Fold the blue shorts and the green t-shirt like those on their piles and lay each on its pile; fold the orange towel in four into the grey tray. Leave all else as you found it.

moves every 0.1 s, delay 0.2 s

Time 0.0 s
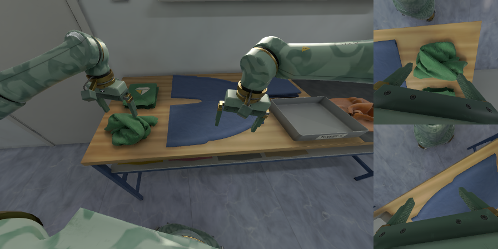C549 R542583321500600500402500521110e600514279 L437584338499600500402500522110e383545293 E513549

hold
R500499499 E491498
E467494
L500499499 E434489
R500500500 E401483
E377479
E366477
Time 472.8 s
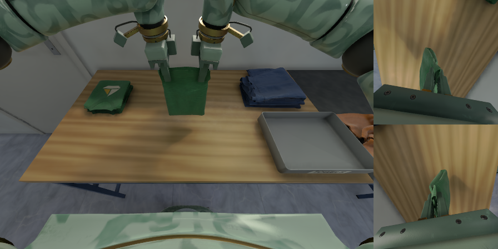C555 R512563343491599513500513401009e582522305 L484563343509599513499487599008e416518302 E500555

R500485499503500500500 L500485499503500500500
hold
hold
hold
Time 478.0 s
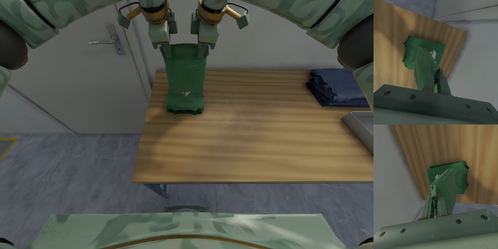C555 R512555368491591541499541409009e577519306 L484555368508591541498459591008e421519304 E500555

R499500526508501500500 L500501526508500500500
R500500526508501500500 L499500526508499499500
R500500525508500500500 L499500526508499499500
R500500526508500501500 L500500526508500500500
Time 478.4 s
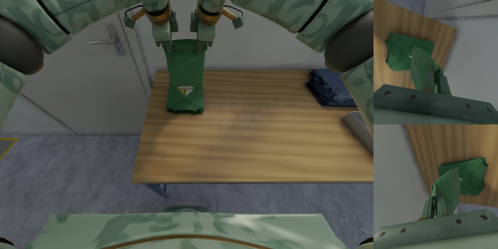C555 R512556379492586550499550414009e573521307 L484556379508586550497450586008e425522305 E500555

R500500526508501501500 L500501526508500500500
R499501525508501500500 L500501525508499500500
R499503523507500500500 L500502523507499500500
R500504521506500500500 L500504522507500500500
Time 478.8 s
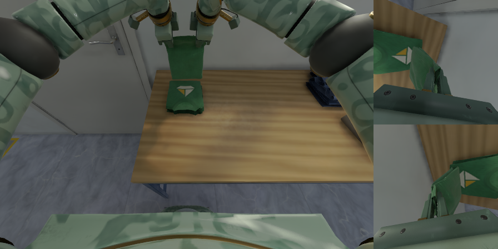C555 R512556390491580559498559420009e569524308 L484557390508580559497441581008e429525307 E500555

R501505520507500501500 L500506521507500500500
R500506518507500501500 L500506519507500500500
R500503511 L500503511
hold
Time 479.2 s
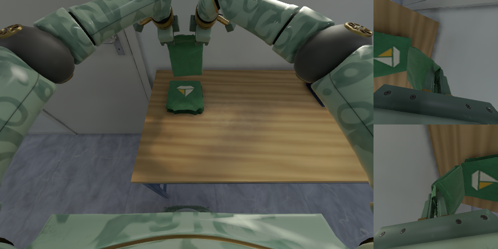C555 R512559400491574566498566425009e564527309 L484559399507575566497434575008e434528308 E500555

hold
R500499499
hold
hold
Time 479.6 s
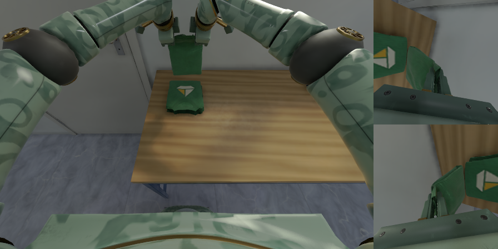C555 R512559402491573568498568427009e563529309 L484559401507573568497432573008e435529308 E500555

hold
hold
hold
hold
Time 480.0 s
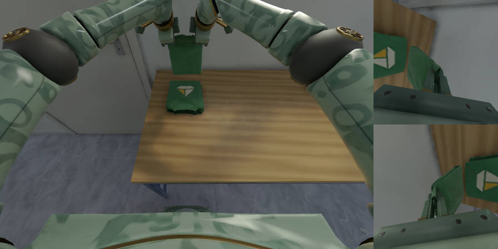C555 R512559402491573568498568427009e563529309 L484559401507573568497432573008e435529308 E500555

hold
hold
hold
hold
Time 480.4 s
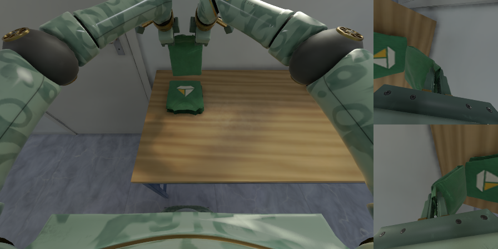C555 R512559402491573568498568427009e563529309 L484559401507573568497432573008e435529308 E500555

hold
hold
hold
hold
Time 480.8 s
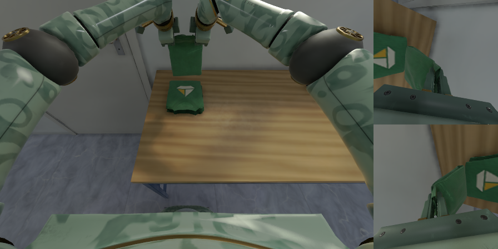C555 R512559402491573568498568427009e563529309 L484559401507573568497432573008e435529308 E500555

hold
hold
hold
hold
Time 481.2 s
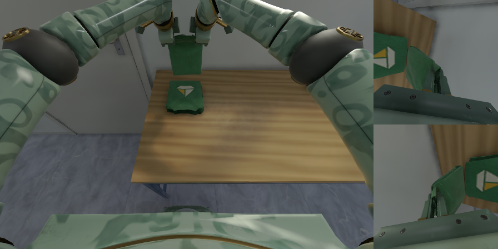C555 R512559402491573568498568427009e563529309 L484559401507573568497432573008e435529308 E500555

hold
hold
hold
hold
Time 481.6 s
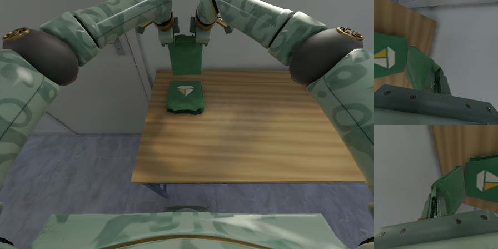C555 R512559402491573568498568427009e563529309 L484559401507573568497432573008e435529308 E500555

hold
hold
hold
hold
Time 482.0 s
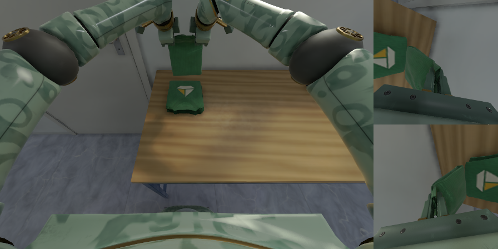C555 R512559402491573568498568427009e563529309 L484559401507573568497432573008e435529308 E500555

hold
hold
hold
hold
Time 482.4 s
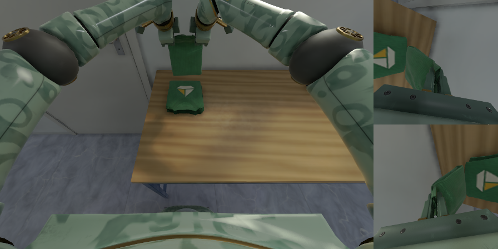C555 R512559402491573568498568427009e563529309 L484559401507573568497432573008e435529308 E500555

hold
hold
hold
hold
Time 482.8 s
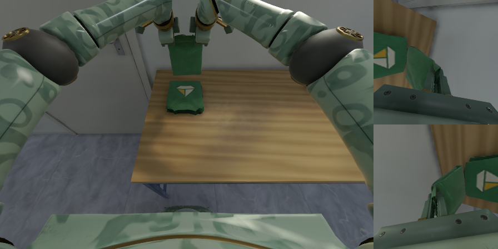C555 R512559402491573568498568427009e563529309 L484559401507573568497432573008e435529308 E500555

hold
hold
hold
R500507495 L500507496
R500515491499501500500 L500515492499500499500
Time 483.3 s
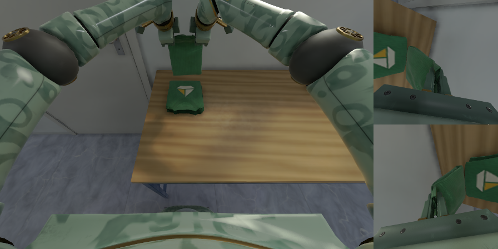C555 R512559402491573568498568427009e563529309 L484559401507573568497432573008e435529308 E500555

R500518490498500500500 L500518489498500499500
R500516489497500500500 L499517489497500500500
R501514486496500499500 L500514486496500501500e493501499
R501510483496500499500 L500509483496500500500
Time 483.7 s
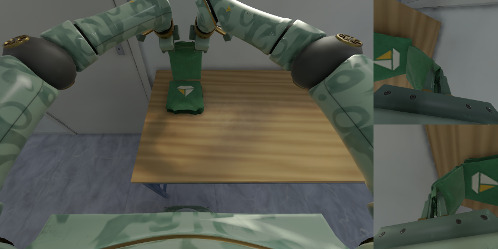C555 R512565398491574566498567425009e566531309 L484566398508574566496434575008e432532308 E500555

R500508481495500500500 L500507481496500500500
R500508481495500500500 L500508481495500500500
R501508482495500500500 L500508482495500500500
R501508482495499500500 L500508482495500500500
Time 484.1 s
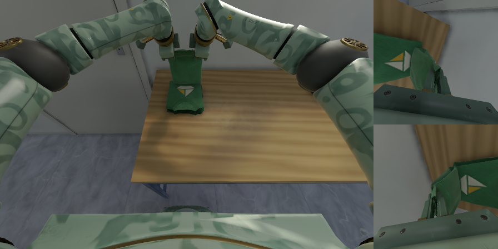C555 R512570391491578561498561421009e570533309 L484570391508578562496438579008e428532307 E500555

R500509482495499500500 L500508482495500500500
R500510482495500500500 L500509482495501500500
R500511483494500500500 L500511483495501500500
R500511483494500500500 L500511483494500500500
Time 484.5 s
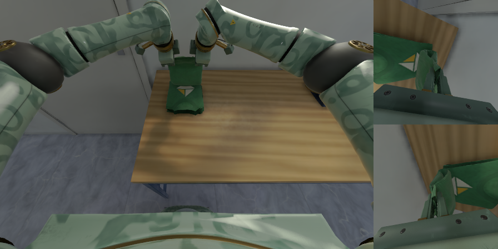C555 R512574384491582556499556417009e573534308 L484574384508582556496444583008e425533307 E500555

R500511483495500500500 L500511483494500500500
R500511483495500500500 L500511483494500500500
R500510483494499499500 L499511483495500501500
R500511483494499499500 L500511483494500501500
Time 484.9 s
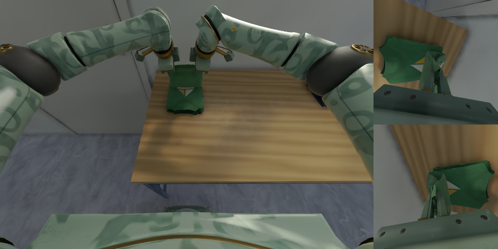C555 R512579377491586549498549413009e576535308 L484579377508587549497451587008e422535306 E500555

R501513484494500500500 L500513485494501500500
R501515486493500500500 L500515486493501500500
R500517486493500500500 L500516486493500500500
R500517486493500500500 L500517486493500500500
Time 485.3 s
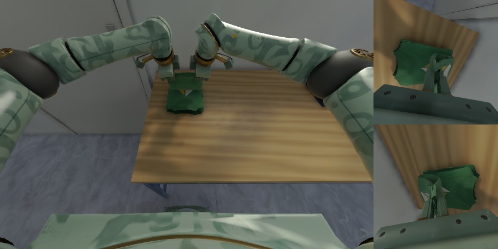C555 R512585370491590542499542409009e578537308 L484585370508590542497458591008e421536306 E500555

R500517486493500500500 L500517486493501500500
R500517487492499500500 L500517487492501500500
R500518489492499500500 L500518489492500500500
R500519491493500500500 L500519491493500500500
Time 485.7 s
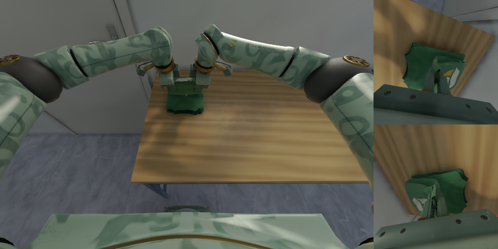C555 R512592365491594532499532405009e578540307 L484592365508594532498468595008e420539305 E500555

R500520492493500500500 L500519492493500500500
R501518493493500500500 L500518493493500500500
R501511495 L500511495
L500504498498500500500
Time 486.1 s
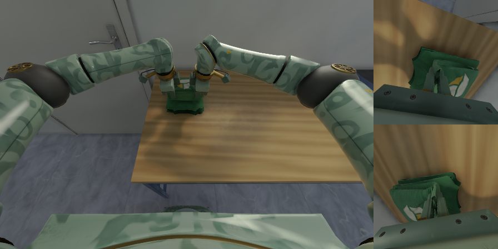C555 R512601361491597522500522402009e577544307 L484601361508597522498478598008e422543305 E500555

hold
R500501500 L500501500
R500501500499500499510 L500501499500500500510
R500501498499500499504 L500501498500500500504
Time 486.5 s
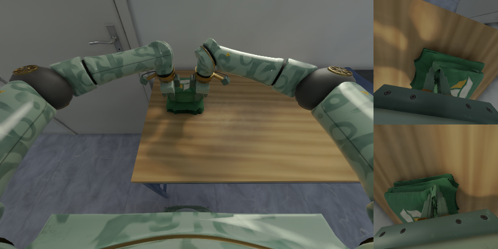C555 R512602360491598520500520402009e576545307 L484602361509598519498481598008e422544306 E500555

R500500496498499500514 L500500496499500500509
R500498494 L500498494498500500500
R500498493498500500514 L500498493498500500522
R500498493 L500499493498500500500
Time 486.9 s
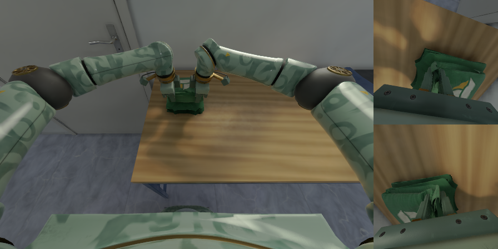C555 R512603359491598517501518402026e576545307 L485603359509598518498482598025e422544305 E500555

R500498494498500500513 L500499493498500500513
R500499493498500500500 L500498493498501500500
R500499493498500500512 L500498493498501500513
R500499493498500500500 L500498493498500500500
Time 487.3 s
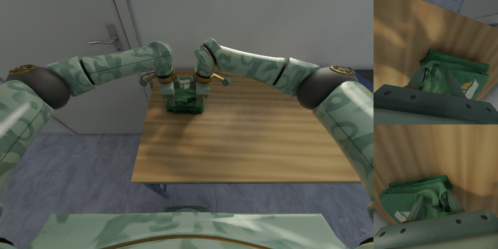C555 R512602357491598515500515401051e577545307 L485602356509598515498485599050e421544305 E500555

R500498493498500500513 L500499493498500500512
R500498493498500500500 L500499493498500500500
R500498493498500500500 L500498493498500500500
R500499495 L500498495
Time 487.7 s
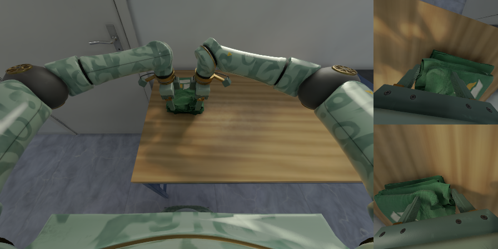C555 R512602354491599512500512401076e578544307 L484602354509599512499488599075e420543305 E500555

L500499497499500500500
R500500499
hold
hold
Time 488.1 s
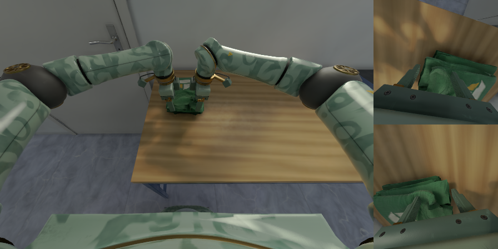C555 R512602352491599511500511401076e578544307 L484602352509599510498490599075e420543305 E500555

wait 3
R500499494 L501500495
R500500489 L501500490
R500500487499500500500 L500499488
R500500488 L500499488
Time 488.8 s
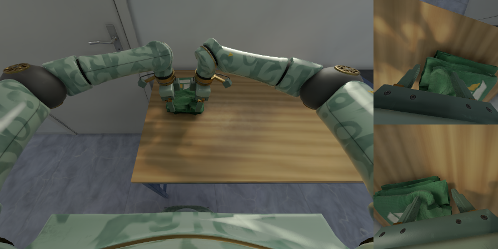C555 R512602351491599511500511401076e579544307 L485602351509599510498490599075e420543305 E500555

R500499489 L501500488499500500500
R500499488 L501500488
R500500488 L501500488
R500500488 L501500487
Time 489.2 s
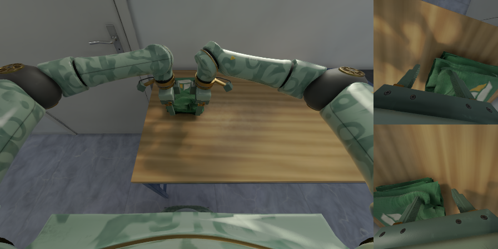C555 R512602346491599510500510401076e581545306 L485602346509599510498490600075e418543304 E500555

R500500488499500500500 L501500488e498495500
R499499488 L501499488499500500500
R499499488 L501499488
R500499488 L500499488
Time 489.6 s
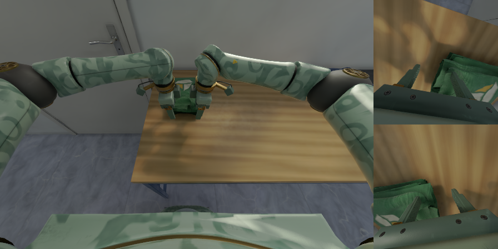C555 R512602341491599509500509400076e583545305 L485602341509599510498490600075e416542304 E500555

R501495488 L499494489
R501490489 L499489489
R501487489 L499487488
R501487489 L499488488
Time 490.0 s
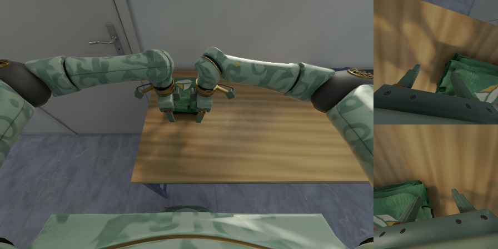C555 R512600336491599509500509400076e585545305 L485600336509599509498491600075e414540303 E500555

R501487488 L498487489
R501488489499499499500 L498488489
L499492492
R500498497
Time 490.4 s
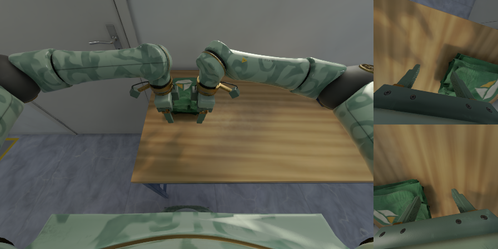C555 R513595332491599509500509400076e587542305 L485595331509599509498491600075e412536303 E500555

R500500499 L500500500
hold
R502497499500500500495 L498498499500500501495
R516488497500500499500 L486488496500500502500
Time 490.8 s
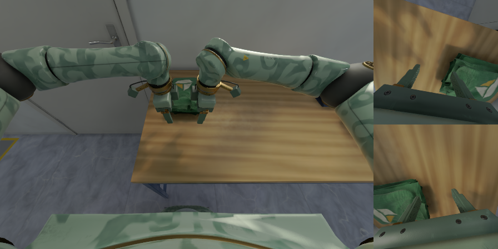C555 R513594331492599508501508400076e587541305 L485594330509599509498491600075e411535302 E500555

R532478494500501497493 L474478493500500503494
R539473491501501496500 L467473491500500504500
R539472490500500496494 L466472491500500504495
R539472492500500496500 L466472492500500504500
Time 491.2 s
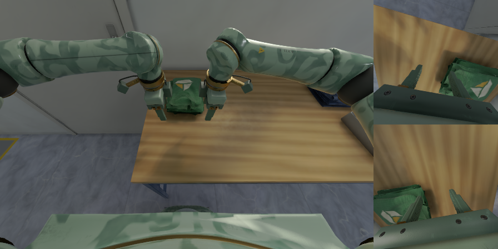C555 R522588329494599509500509400066e592538303 L477588329506599509498491600065e407531300 E500555

R537475493500500496500 L468474492500500504500
R524484494 L479483494
R509494497499500498500
L499500500499500501500
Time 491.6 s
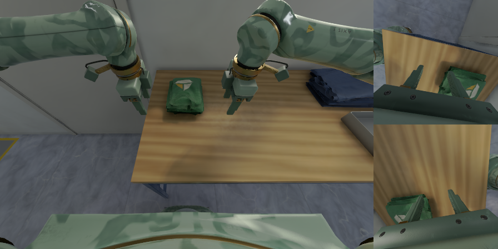C555 R537577326499600510501510400060e605529296 L464577325501600510499490600060e397523294 E500555

L500500501
hold
L500499499
hold
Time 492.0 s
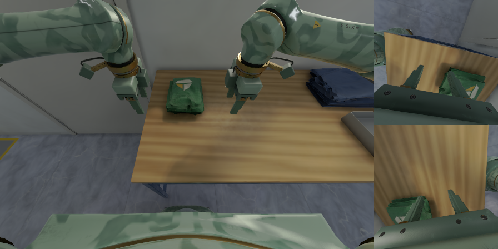C555 R538577326500600509501509400060e606528295 L463576325500600509499491600060e396522293 E500555

B500499500
B500495500
B499490500
B499484500
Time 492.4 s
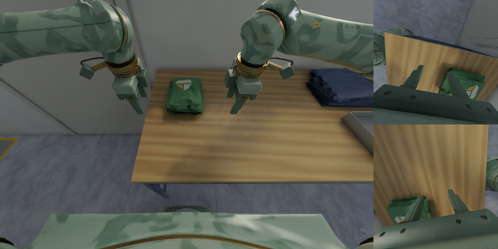C555 R538576326500600509501509400060e606528295 L463576325500600509499491600060e396522293 E500555

B499479500
B499474500
B498469500
B497464500
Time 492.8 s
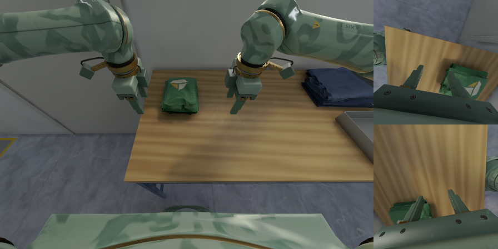C555 R538576326500600509501509400060e604528295 L463576325500600509499491600060e395522293 E500555

B497460500
B497456500
B497452500
B497449500
